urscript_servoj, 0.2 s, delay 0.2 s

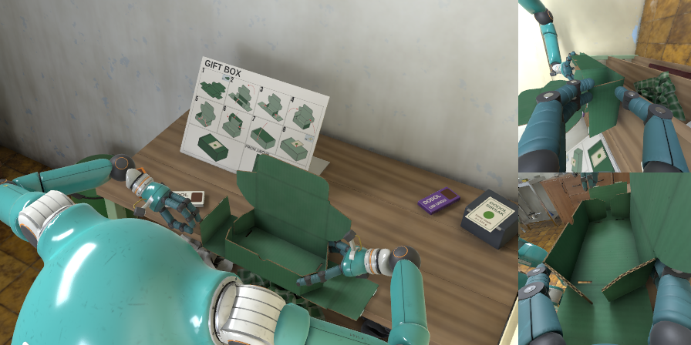R joints 47 59 -24 89 126 -74 14, 472 -169 810, -12 91 -41, 99 8 -12, 126, tips 0 -85 140, 12 68 148, -12 68 145. L joints 30 68 -16 114 122 -57 -72, 403 157 827, 1 -90 -44, 0 44 -90, 30, tips 0 23 145, 12 -22 146, -12 -25 147. Torso joints 395. Base. Camera -532 -623 2032, 65 40 -65, 52 -85 0
servoj([0.8261, 1.0295, -0.4151, 1.5521, 2.1949, -1.2933, 0.2419]) # right
rq_move(0) # right
set_thumb([0.000, -0.085, 0.140]) # right
set_index([0.012, 0.068, 0.148]) # right
set_middle([-0.012, 0.068, 0.145]) # right
servoj([0.5283, 1.1821, -0.2810, 1.9894, 2.1335, -0.9863, -1.2601]) # left
rq_move(195) # left
set_thumb([0.000, 0.023, 0.145]) # left
set_index([0.012, -0.022, 0.146]) # left
set_middle([-0.012, -0.025, 0.147]) # left
set_torso([0.395])
set_base([0.000, 0.000, 0.0000])

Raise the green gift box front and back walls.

servoj([0.8328, 1.0201, -0.4243, 1.5566, 2.1869, -1.2847, 0.2567]) # right
set_thumb([0.000, -0.088, 0.138]) # right
set_index([0.012, 0.072, 0.147]) # right
set_middle([-0.012, 0.072, 0.145]) # right
rq_move(187) # left
set_thumb([0.000, 0.024, 0.146]) # left
set_index([0.012, -0.023, 0.146]) # left
set_middle([-0.012, -0.030, 0.148]) # left
set_base([0.000, 0.000, -0.0001])
